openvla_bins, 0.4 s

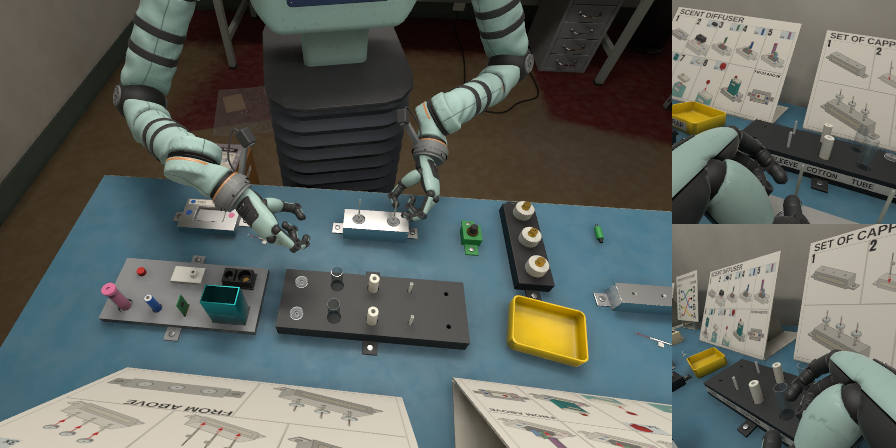R -45 7 627, 81 18 55, 22 78 -58, 18, tips 13 18 91, 14 61 91, 5 37 63. L 109 -19 701, -70 69 19, -49 -66 58, 6, tips 15 -26 90, 15 -53 91, 6 -37 62. Camera 618, -1 -59 -81

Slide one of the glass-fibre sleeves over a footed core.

128 128 128 128 128 128 58 128 128 128 128 128 128 128 128 128 151 150 89 137 129 127 20 128 128 128 128 128 128 128 128 128
